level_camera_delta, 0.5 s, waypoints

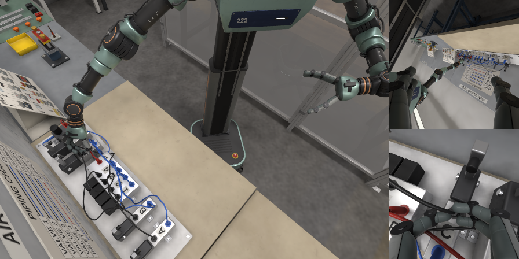R -502 886 394, -16 86 -49, -95 -1 31, 4, tips 0 -13 128, 12 6 130, -12 10 128. L 445 601 525, -93 34 12, 2 36 -93, 126, tips 0 75 145, 12 -74 147, -12 -74 147. Base. Camera 1780, 2 86 51, 100 -2 0

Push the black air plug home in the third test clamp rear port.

R501500500500500499502t500497500i500509500m500504501 L495499497500500500500 B500500500
